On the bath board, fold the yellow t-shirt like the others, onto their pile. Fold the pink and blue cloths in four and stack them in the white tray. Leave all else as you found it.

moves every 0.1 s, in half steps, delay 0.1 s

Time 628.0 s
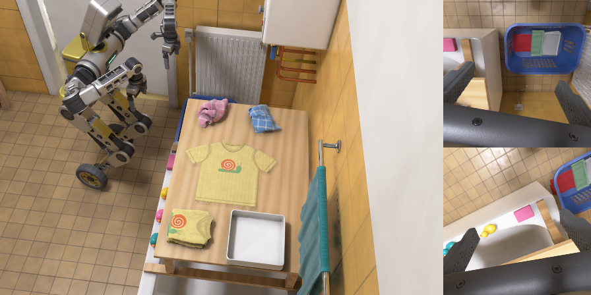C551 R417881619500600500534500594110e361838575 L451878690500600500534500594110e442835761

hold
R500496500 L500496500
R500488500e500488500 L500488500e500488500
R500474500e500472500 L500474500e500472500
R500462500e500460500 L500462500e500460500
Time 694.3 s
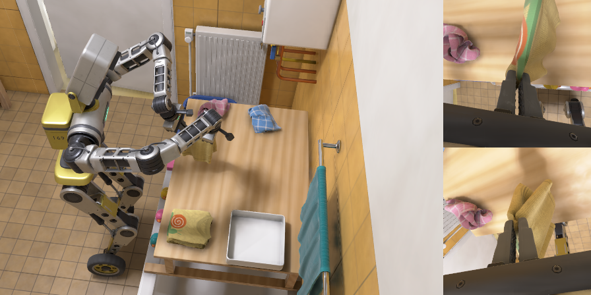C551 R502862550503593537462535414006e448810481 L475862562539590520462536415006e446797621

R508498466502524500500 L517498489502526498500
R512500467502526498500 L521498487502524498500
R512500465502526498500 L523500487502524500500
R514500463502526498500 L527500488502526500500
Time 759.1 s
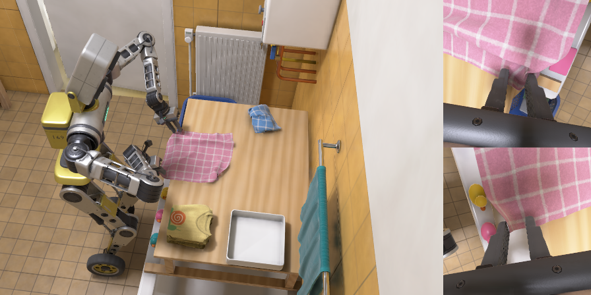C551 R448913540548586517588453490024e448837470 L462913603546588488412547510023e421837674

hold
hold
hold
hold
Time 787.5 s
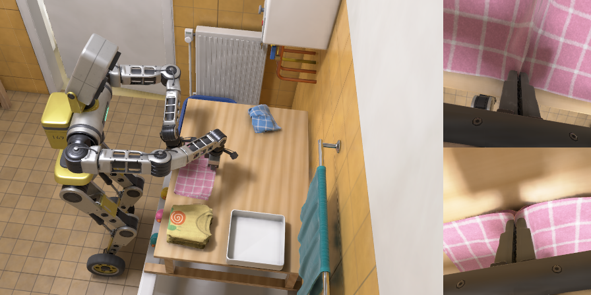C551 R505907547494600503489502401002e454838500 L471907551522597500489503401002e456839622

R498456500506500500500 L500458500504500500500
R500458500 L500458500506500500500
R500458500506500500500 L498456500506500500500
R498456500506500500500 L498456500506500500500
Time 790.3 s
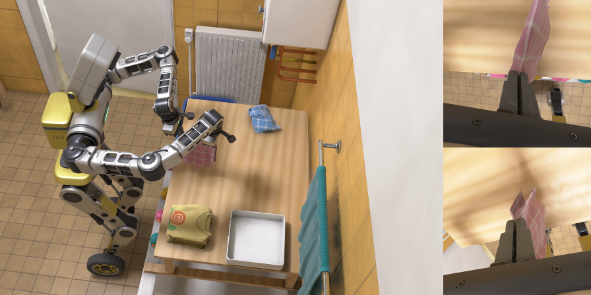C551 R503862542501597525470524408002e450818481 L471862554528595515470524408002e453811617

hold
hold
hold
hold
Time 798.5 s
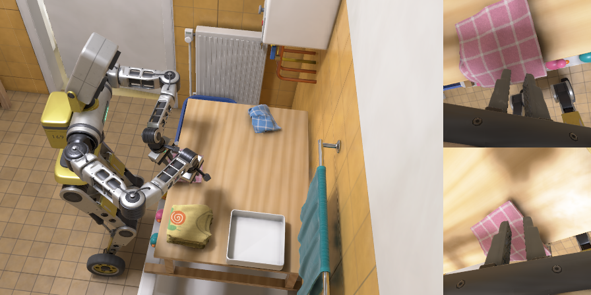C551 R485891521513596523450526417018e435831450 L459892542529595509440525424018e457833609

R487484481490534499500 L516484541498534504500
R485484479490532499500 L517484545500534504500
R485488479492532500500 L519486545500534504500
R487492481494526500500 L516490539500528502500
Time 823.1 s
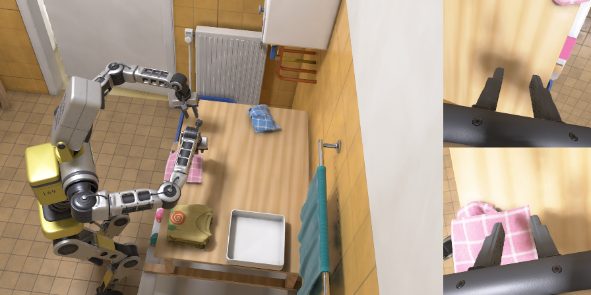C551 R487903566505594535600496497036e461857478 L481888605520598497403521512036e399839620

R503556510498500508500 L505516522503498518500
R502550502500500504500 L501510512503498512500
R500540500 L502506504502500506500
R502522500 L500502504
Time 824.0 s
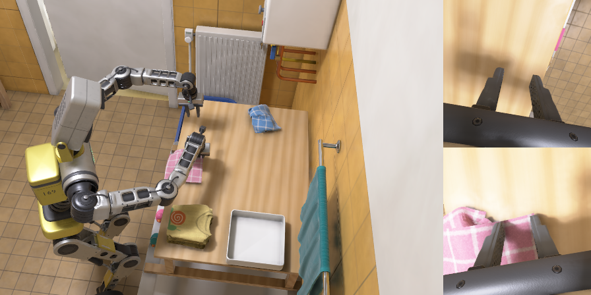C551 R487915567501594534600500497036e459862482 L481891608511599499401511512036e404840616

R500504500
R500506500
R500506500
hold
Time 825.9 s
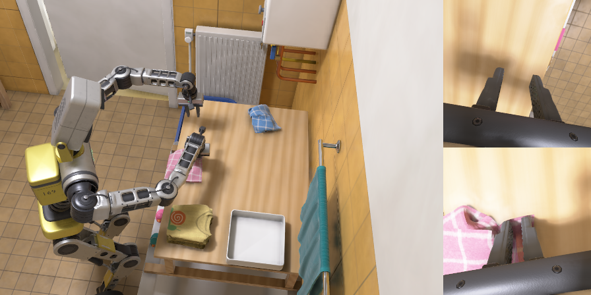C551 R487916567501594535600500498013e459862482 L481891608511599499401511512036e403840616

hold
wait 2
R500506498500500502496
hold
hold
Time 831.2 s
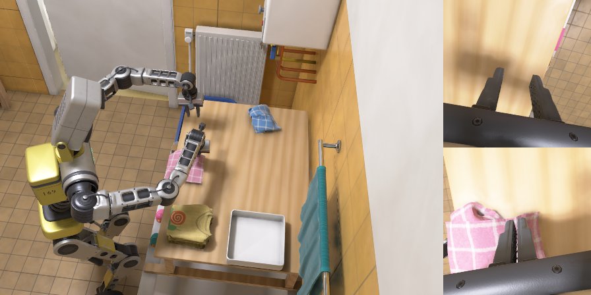C551 R487908566501594534600500497000e460859480 L481891608511599499401511512036e404840616

hold
hold
R502500498494502500540
R502502496488506501540
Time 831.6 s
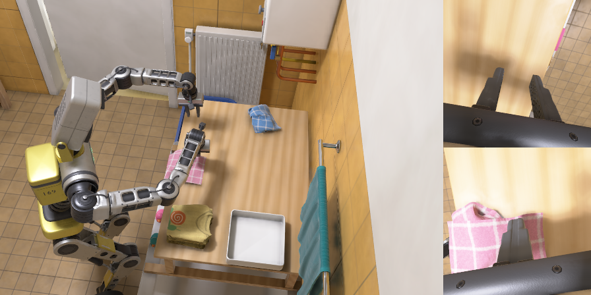C551 R487908566501595532600500497003e460858481 L481891608511599499401511512036e404840616

R504506496482510501540
R504510496478512501513
R502512496482510501500
R500514498490506501500
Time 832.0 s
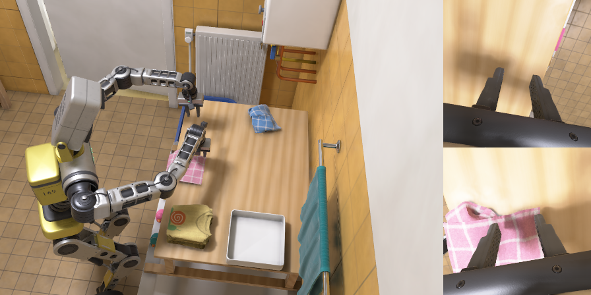C551 R488910565502598519599500489047e457855488 L481891608511599499401511511036e404840616

R502518498496502500500
R500522500
R500522502
R500518500
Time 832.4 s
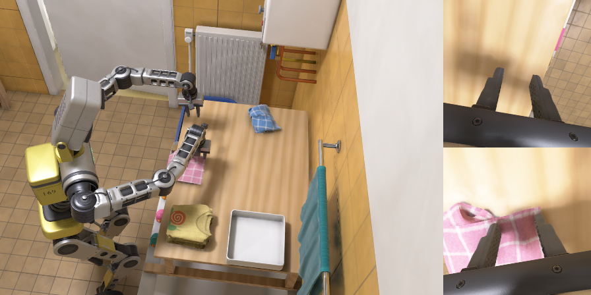C551 R488914565502598517599500489047e456857490 L481891608511599499401511512036e404840616

hold
hold
R500500500
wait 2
R500504500
R500506500
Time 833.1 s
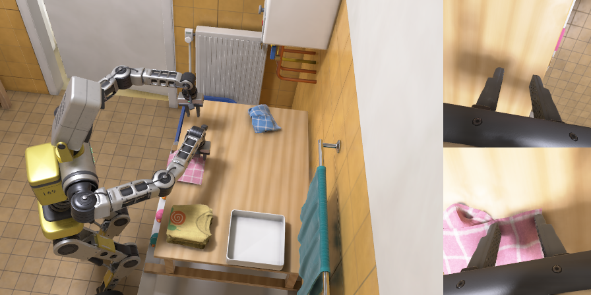C551 R488915565502598517599500489047e456858490 L481891608511599499401511512036e404840616

R500506500
R500506500
R500506500
R500508500
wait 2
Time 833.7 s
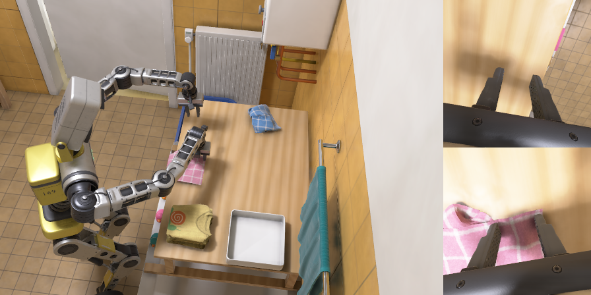C551 R488916565502598518599500489047e456858490 L481891608511599499401511512036e404840616

R500506500
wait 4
R502508500500500500490
R502506500500500500490
R500506500498500500490
R502506500498500498490
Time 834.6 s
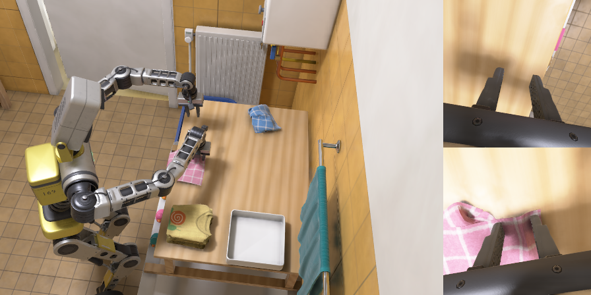C551 R488916565501598518599501489035e455858491 L481891608511599499401511512036e403840616

R502508500500500498490
R502508498500500498490
R502506498500500500490
R504506498500500500491
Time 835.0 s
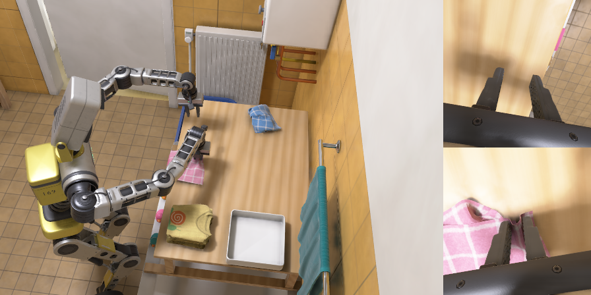C551 R488916565502598518599500489016e456858490 L481890608511599499401511512036e403840616

R504506498500500498492
hold
R502508498498500500495
hold
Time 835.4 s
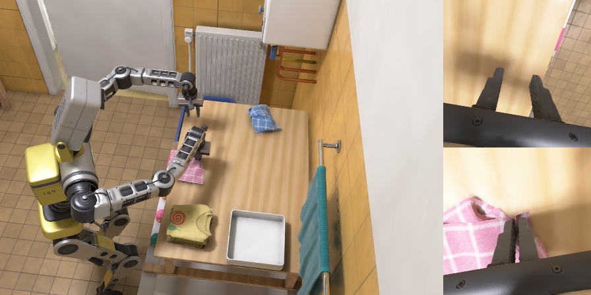C551 R488916565502598518599500489003e456858490 L481891608511599499401511512036e404840616

hold
hold
R502506498
hold
hold
hold
R502508498
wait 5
R502506498
hold
hold
hold
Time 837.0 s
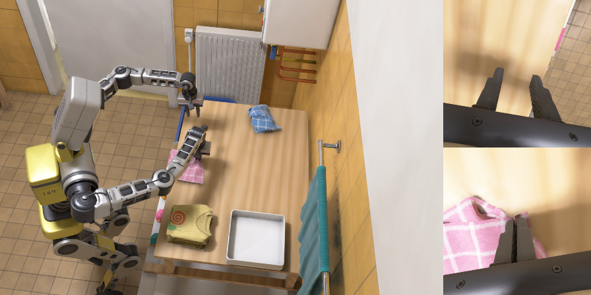C551 R488916565502598517599500489003e455858491 L481891608511599499401511512036e404840616

R500494498
R502486496
R502470494
R501460490
R501456488
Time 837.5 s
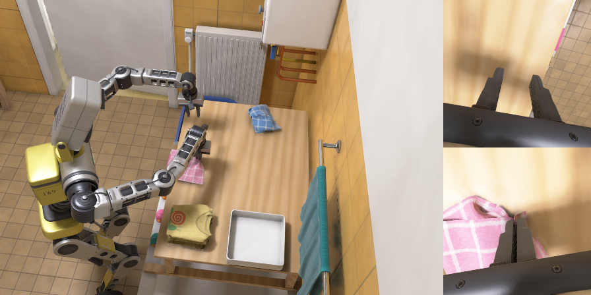C551 R488910563502599517599500489003e457855488 L481891608511599499401511512036e404840616

R501458486
R501460486502500500500
R501462482
R501464478502500498500
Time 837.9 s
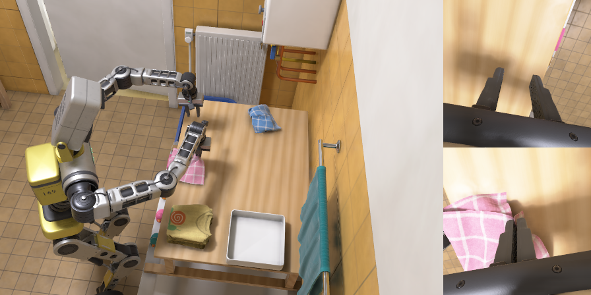C551 R489903561502598518599500489003e460852484 L481891608511599499401511512036e404840616

R501466476504500500500
R502468474504500500500
R502468470504500500500
R500470468
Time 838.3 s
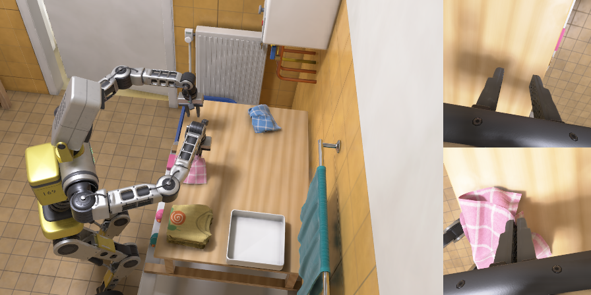C551 R489895555503598520599499489003e463850476 L481891608511599499401511512036e404840616

R500470464502500500500
R500472462504500500500
R502474462
R502480468502500500500
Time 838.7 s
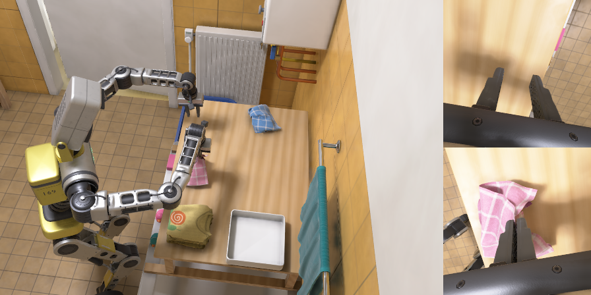C551 R489889548503597523599499488003e465848466 L481891608511599499401511512036e404840616

R501486476
R499494486
hold
hold
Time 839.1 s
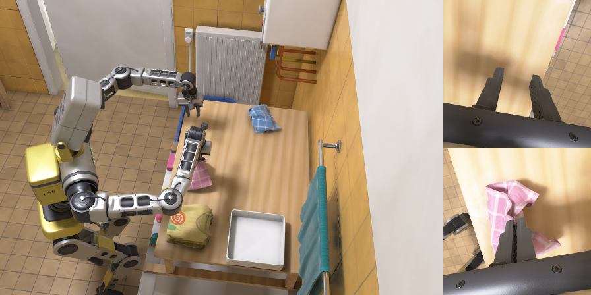C551 R489887543503597524599499488003e466847463 L481891608511599499401511512036e404840616

hold
hold
hold
R500488498502500500500
R502474498504500498500
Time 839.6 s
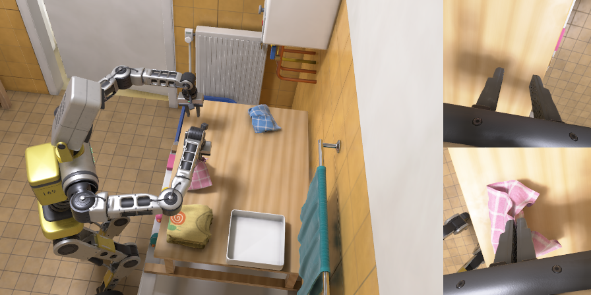C551 R489887543503597523599499488003e466847463 L481891608511599499401511512036e404840616

R502458496506500496500
R500448494508500496500
R500442494508500496500
R502442496508500496500
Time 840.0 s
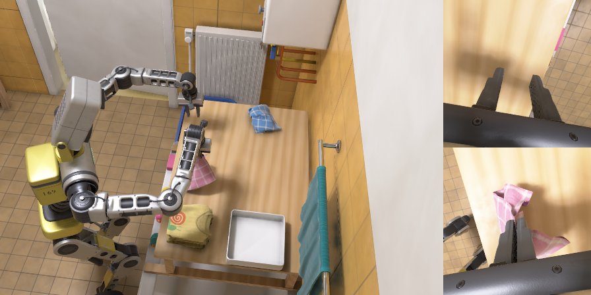C551 R489877542506596528599498488003e466843460 L481891608511599499401511512036e404840616

R502444496508500496500
R502444494508500496500
R502442496506500496500
R502442498506500496500
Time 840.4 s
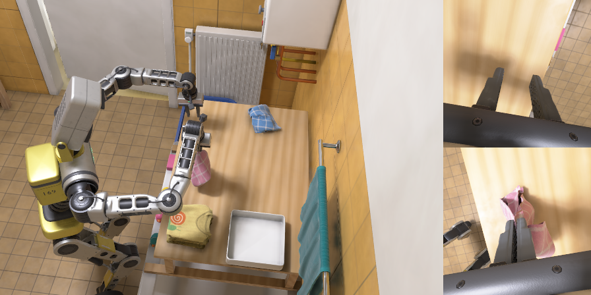C551 R490863541509593534599495488003e466838458 L481891608511599499401511512036e404840616

R500442498508500496500
R502444498508502496500
R502442498508502494500
R502442500508500492500
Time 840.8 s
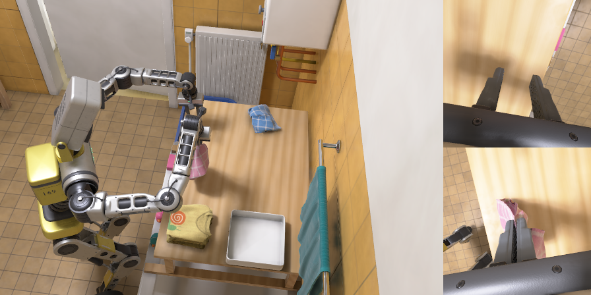C551 R490851541512591540599493487003e466833457 L481891608511599499401511512036e404840616

R502442500510500493500
R502442500510502493500
R504442500511502491500
R504442500511500491500
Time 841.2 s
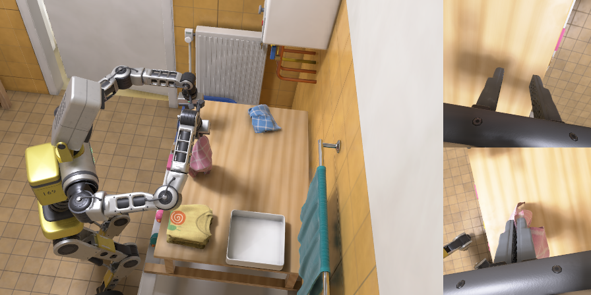C551 R490840541517587545598488486003e465828456 L481891608511599499401511512036e404840616

R502442500509500490500
R502442500509502490500
R502442500511502491500
R502442498510502493500
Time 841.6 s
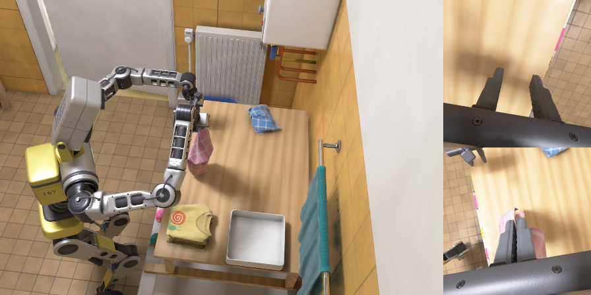C551 R491827541523583551597482484003e464823455 L481891608511599499401511512036e404840616

R502454498508502494500
R500466500504500494500
R500484502502500496500
R500494500
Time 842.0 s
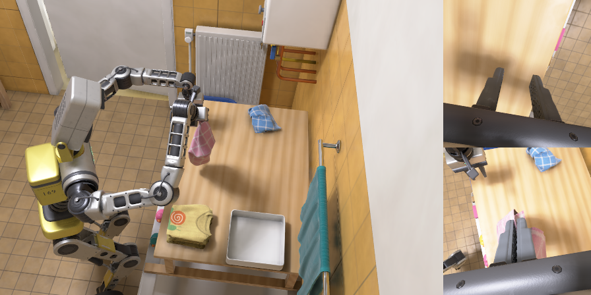C551 R491818541527579555596479482003e463820456 L481891608511599499401511512036e404840616

hold
hold
hold
hold
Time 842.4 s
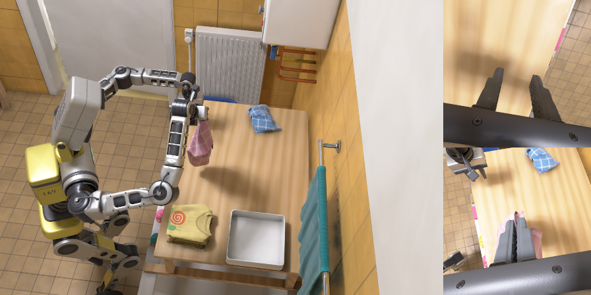C551 R491818541527579555596479482003e462820455 L481891608511599499401511512036e404840616

hold
hold
hold
hold
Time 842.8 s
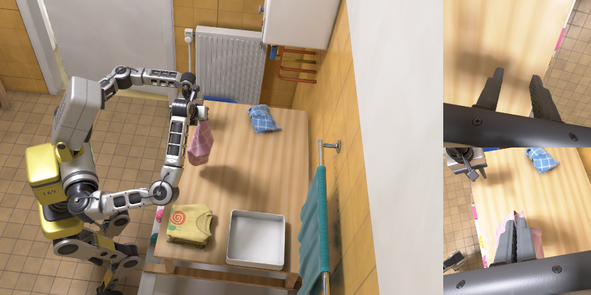C551 R491818541527579555596479482003e463820455 L481891608511599499401511512036e404840616

hold
hold
hold
hold
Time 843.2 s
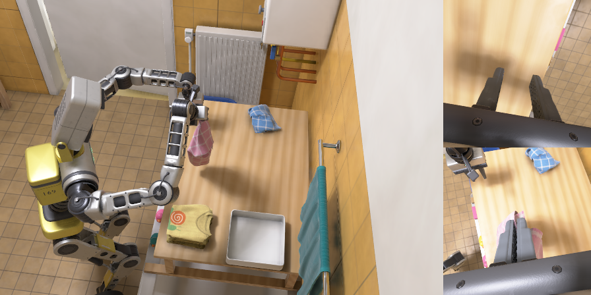C551 R491818541527579555596479482003e463820455 L481891608511599499401511512036e404840616

hold
hold
hold
hold
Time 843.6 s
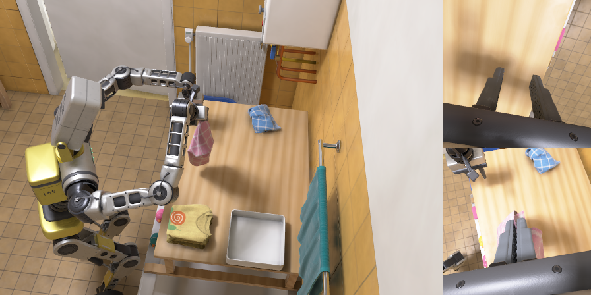C551 R491818541527579555596479482003e463820455 L481891608511599499401511512036e404840616

hold
hold
hold
hold
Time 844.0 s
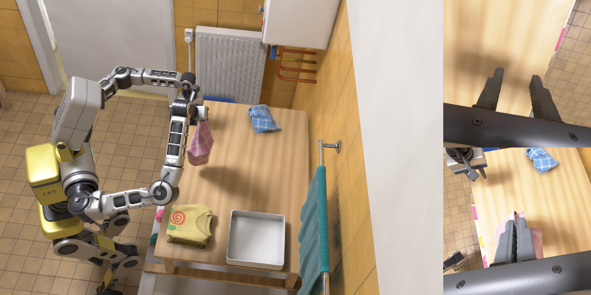C551 R491818541527579555596479482003e463820455 L481891608511599499401511512036e404840616

R500500500500498500500 L500498496496498500508
R500500500500494500500 L499496490490496497500
R502500500500490500500 L497494484482494497500
R500500500500488500500 L497494482478492497500
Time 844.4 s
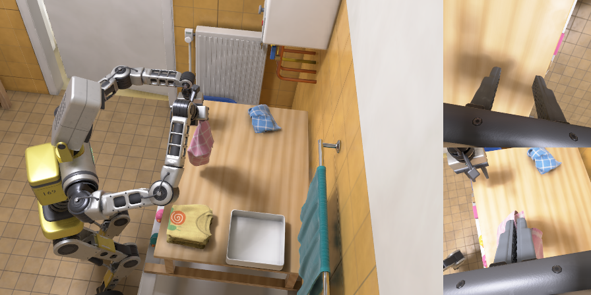C551 R491818541525579556597479486003e463820456 L481890606512599492401513508044e403840617

R500500502500488500500 L499494480476490497500
R500500500500488500500 L497494478476490495500
R500500500500488500500 L497492476476490495500
R500500500500488500500 L497492478476490497500
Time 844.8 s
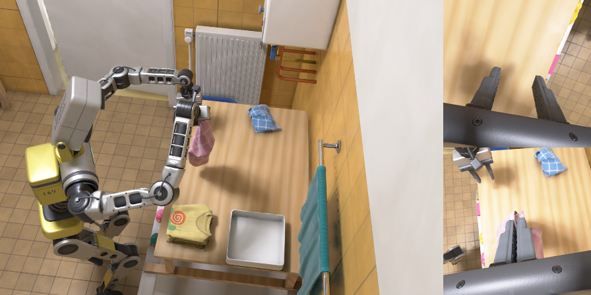C551 R491818541520579558598479495003e463821456 L480888602516596476401516498044e400843619

R500500500500488500500 L497492478476492497500
R500500500500486500500 L497494480476492495500
R500500500500486500500 L497492478476490495500
R500500500500488500500 L497492478476490497500
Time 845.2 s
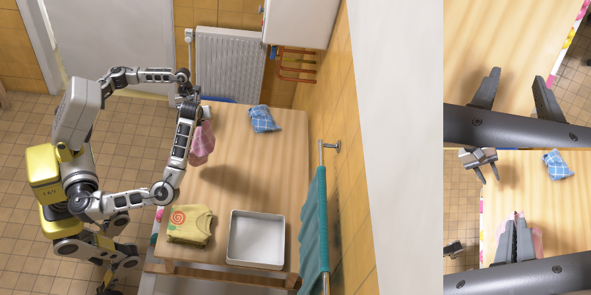C551 R491818541514579560598479504003e463822457 L480887597521590461402518489044e396845622

R500500500500488500500 L499492478476490497500
R500500500500488500500 L497494478476492497500
R500500500500488500500 L497494480476490497500
R500500500500486500500 L497492478476490495500
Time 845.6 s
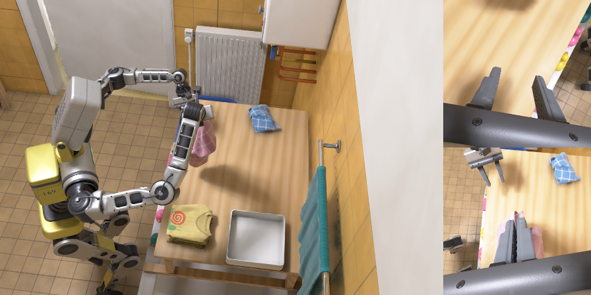C551 R491818541509579561597479513003e463822458 L479885592526581448404517478044e393849623

R500500500500486500500 L497492478478490495500
R500500500500488498500 L497494478478492497500
R500500500500488498500 L499494478476492497500
R500500500500488500500 L497492480476490495500
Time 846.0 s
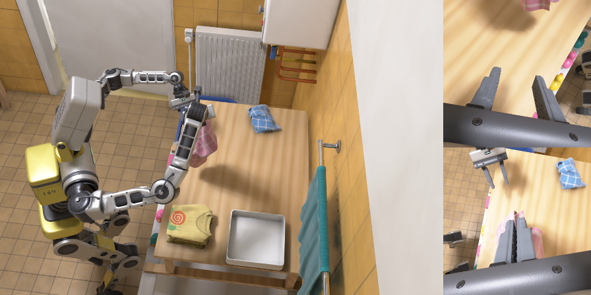C551 R491818541503579562595479522003e463822459 L479884588533570437406516469044e389852625

R500500502500488500500 L497492478476490495500
R498500500500486500500 L497492478476490497500
R500500500500486500500 L497494478476492497500
R500498500500488500500 L497494480476492495500
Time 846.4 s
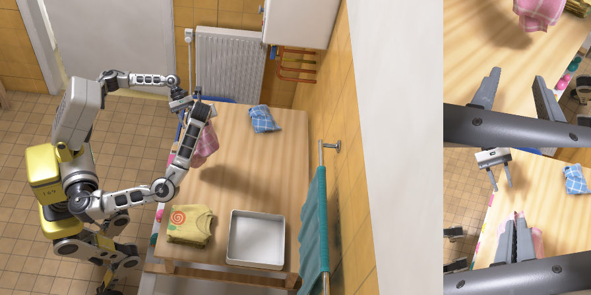C551 R491818541496579562592479532003e463822461 L478882582540556427410512459044e385856627

R500498500500488500500 L497494480476490495500
R500500500500488500500 L497492478476490495500
R500500500500488500500 L497492478476492497500
R500500500500488500500 L497492478476492497500
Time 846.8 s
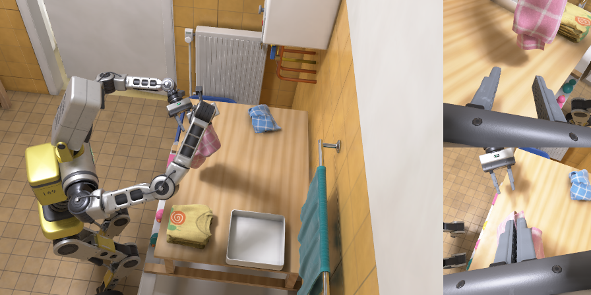C551 R491818541492579561589479539003e462821463 L477881578546543422413507452044e380861628

R500500500500488500500 L497492478476490495500
R500500500500488500500 L497494480478490495500
R500500500500490500500 L499494484482492497500
R500500500500492500500 L499496488486496497500
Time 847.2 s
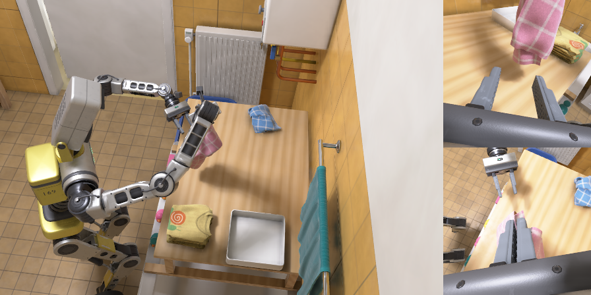C551 R491818541486579560586479547003e462820465 L477879574553529420416501445044e376865628

L500498492492498500500
hold
hold
hold
hold
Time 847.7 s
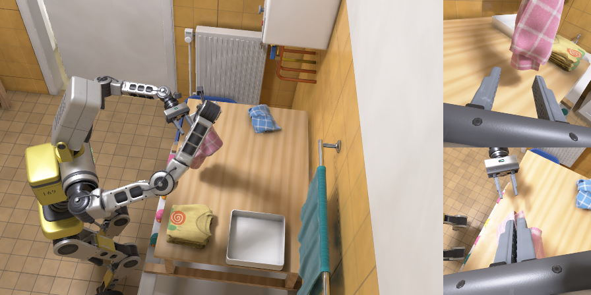C551 R491818541485579560585479548003e462820466 L477879573553526420417500445044e376866627

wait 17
R500500498498496496500 L500500498500502500500
R500500498496492494500 L500498496500504498500
R502500498497488490500 L500498492500506498500
R502500496495484486500 L500498492500506500500
R502500496495482484500 L500498492500506500500
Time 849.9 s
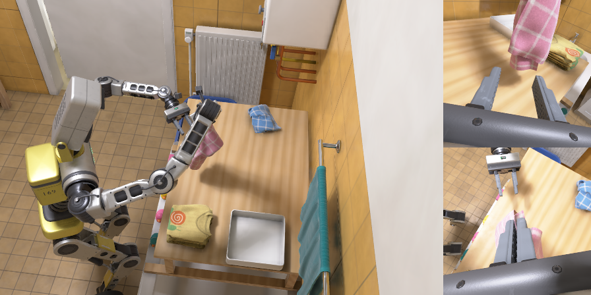C551 R492818540486581557580475554003e461818467 L477879572551526418415500447044e378866627

R502500496495482484500 L501498490500508500500
R502500496495482484500 L501498490500508500500
R504500496495484484500 L501496490500508500500e512492499
R504500498495484484500 L500498492500508500500
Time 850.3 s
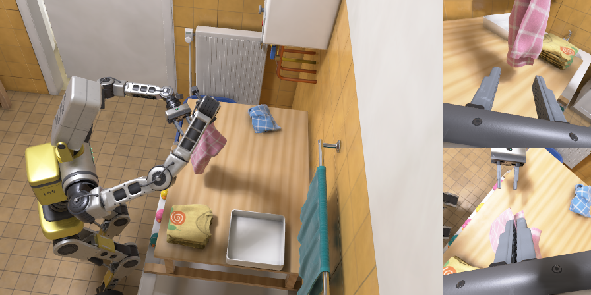C551 R492818539489584552569469565003e459816469 L477878570546526415412500452044e380866626

R502500498495482484500 L502496492500506500500
R502500496495482484500 L501498490500506500500
R502500496493482486500 L500498492500508500500
R502500496493482486500 L502498492500508500500
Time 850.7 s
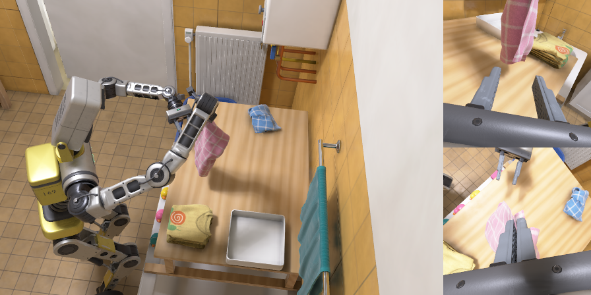C551 R493818539493588547554464576003e458814471 L477878568541526413409500458044e383866625

R502500498495484484500 L503496490500508500500
R502500496495484484500 L501498490500508500500
R502498494495482484500 L500498492500506500500
R502500496495482484500 L500498492500506500500
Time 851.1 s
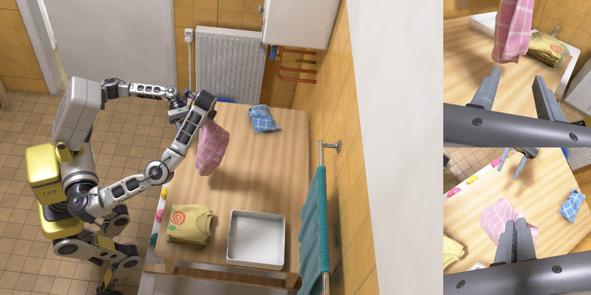C551 R493818538497590543542462582003e457813471 L478877566537526411407500462044e386866624

R504500496495482484500 L500498492500508500500
R504500496495482484500 L501498490500508500500
R502500498495482486500 L503496490500508500500
R502500498495484486500 L501496490500508500500
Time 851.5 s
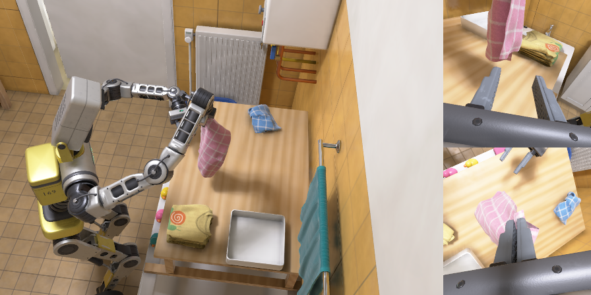C551 R494818537502592539526461589003e457812471 L478877565532526409406500467044e389866622

R502500496495484484500 L500498492500506500500
R502500496495482484500 L500498492500506500500
R502500496495482484500 L501498490500508500500
R504500496495484484500 L503498490500508500500
